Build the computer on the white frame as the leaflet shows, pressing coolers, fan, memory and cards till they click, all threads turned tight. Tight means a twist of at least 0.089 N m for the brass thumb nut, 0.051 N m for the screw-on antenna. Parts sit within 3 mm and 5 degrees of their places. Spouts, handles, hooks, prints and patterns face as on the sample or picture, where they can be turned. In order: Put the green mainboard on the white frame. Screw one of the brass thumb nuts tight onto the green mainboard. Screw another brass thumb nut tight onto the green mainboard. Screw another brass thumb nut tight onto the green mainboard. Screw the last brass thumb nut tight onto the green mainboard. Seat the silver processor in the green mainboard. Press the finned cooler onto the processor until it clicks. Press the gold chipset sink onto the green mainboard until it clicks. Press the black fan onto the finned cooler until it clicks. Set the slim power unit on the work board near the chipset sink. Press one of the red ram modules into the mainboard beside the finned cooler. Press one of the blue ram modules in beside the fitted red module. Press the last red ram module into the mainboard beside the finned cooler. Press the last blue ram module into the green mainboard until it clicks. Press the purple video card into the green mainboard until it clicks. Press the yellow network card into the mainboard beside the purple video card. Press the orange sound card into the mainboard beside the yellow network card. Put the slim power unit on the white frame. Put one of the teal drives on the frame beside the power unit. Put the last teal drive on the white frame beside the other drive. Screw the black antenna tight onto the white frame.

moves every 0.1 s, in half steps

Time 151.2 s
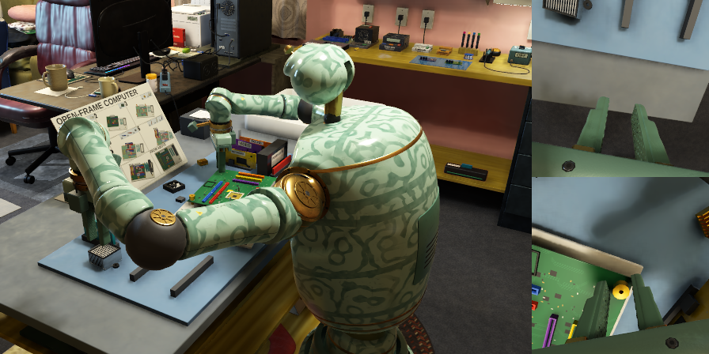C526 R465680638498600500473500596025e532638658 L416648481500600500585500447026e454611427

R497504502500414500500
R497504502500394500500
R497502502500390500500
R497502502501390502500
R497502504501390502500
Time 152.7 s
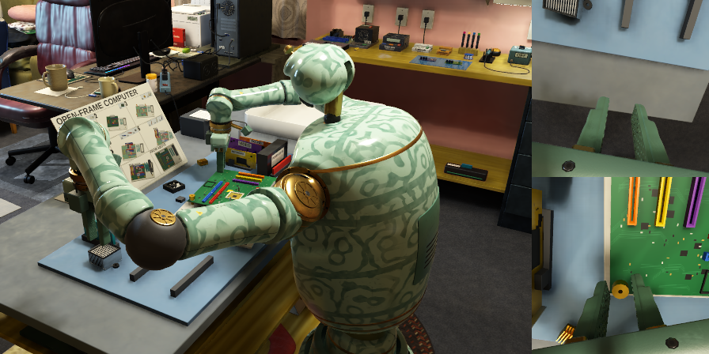C526 R465680638498600500504500400025e532623659 L416647481500600500585500447026e454611427

R497502502500390500500
R498504501502390499500
R497504502503390501500
R497502502501390502500
R497502502500390500500
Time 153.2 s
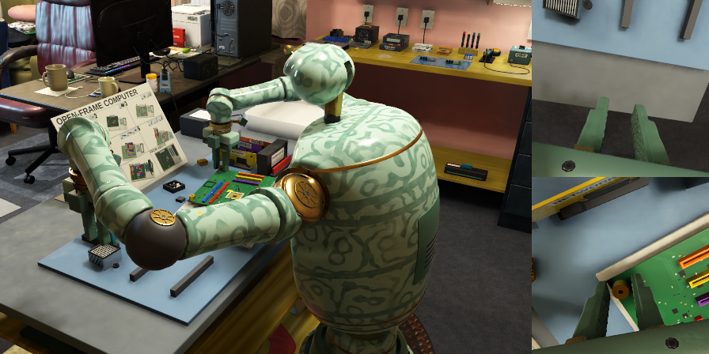C526 R465680638497600500587502450025e532620659 L416648481500600500585500447026e454611427

R497502502502390499500
R497504502502390499500
R497504502500390500500
R497502502500390500500
R497502502502398499500
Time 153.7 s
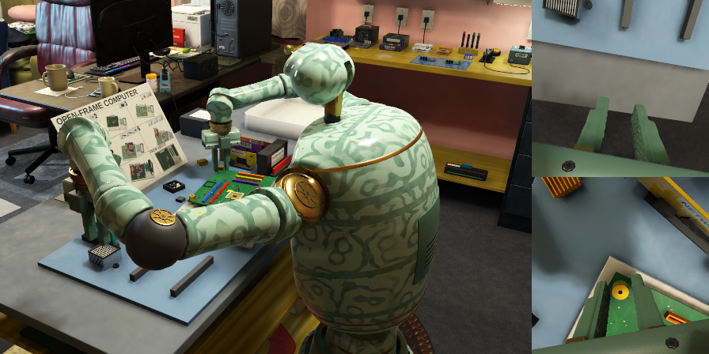C526 R465680638498600499589502546025e532616658 L416647481500600500585500447026e454611427

R497502502502434499500
R497504502500474500500
hold
R497502502500502500486
hold
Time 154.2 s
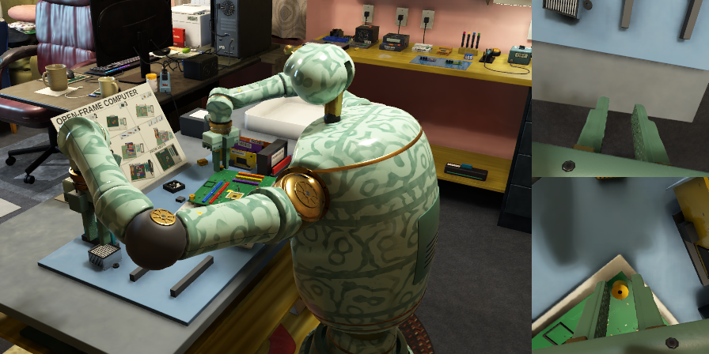C526 R465680638498600500571502570025e532616658 L416647481500600500585500447026e454611427

hold
hold
R497504502500506500500
R497504502499544498500
R497504502497586499500
